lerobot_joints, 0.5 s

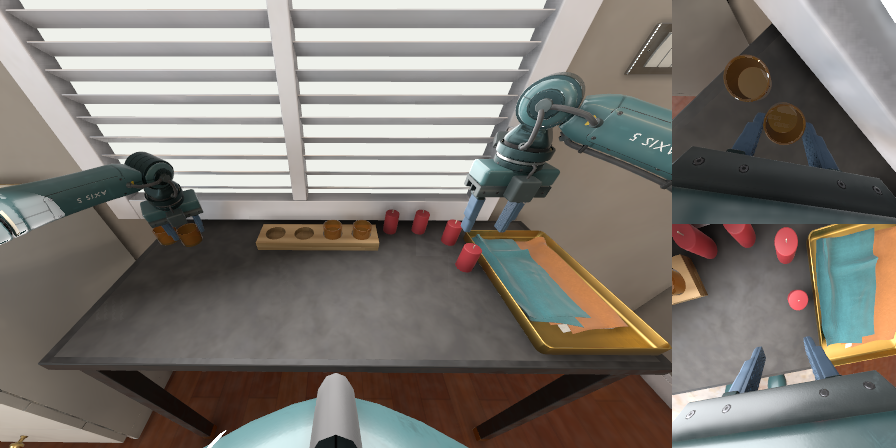R joints 101 57 -84 101 -81 103 -133, 450 -283 173, 1 0 -100, -1 -100 0, 55. L joints 92 53 -98 74 -101 74 -122, 588 406 41, 24 15 -96, 56 -83 1, 52. Torso joints 255. Base. Head 0 38. Camera 116 0 436, 79 0 -62, 0 -100 0
{"right_j1.pos": 100.9, "right_j2.pos": 56.8, "right_j3.pos": -84.0, "right_j4.pos": 101.4, "right_j5.pos": -81.3, "right_j6.pos": 103.4, "right_j7.pos": -133.3, "right_grip.pos": 50, "left_j1.pos": 91.6, "left_j2.pos": 52.8, "left_j3.pos": -98.1, "left_j4.pos": 74.1, "left_j5.pos": -100.6, "left_j6.pos": 74.3, "left_j7.pos": -122.1, "left_grip.pos": 48, "t1.pos": 255.3, "forward.pos": 0.0, "left.pos": 0.0, "turn_left.pos": 0.0, "pan.pos": 0.0, "tilt.pos": 38.1}

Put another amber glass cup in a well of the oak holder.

{"right_j1.pos": 100.9, "right_j2.pos": 56.8, "right_j3.pos": -84.0, "right_j4.pos": 101.4, "right_j5.pos": -81.3, "right_j6.pos": 103.4, "right_j7.pos": -133.3, "right_grip.pos": 50, "left_j1.pos": 92.9, "left_j2.pos": 53.1, "left_j3.pos": -97.7, "left_j4.pos": 74.7, "left_j5.pos": -100.3, "left_j6.pos": 75.9, "left_j7.pos": -122.1, "left_grip.pos": 42, "t1.pos": 255.3, "forward.pos": 0.0, "left.pos": -0.2, "turn_left.pos": 0.0, "pan.pos": -0.2, "tilt.pos": 38.1}
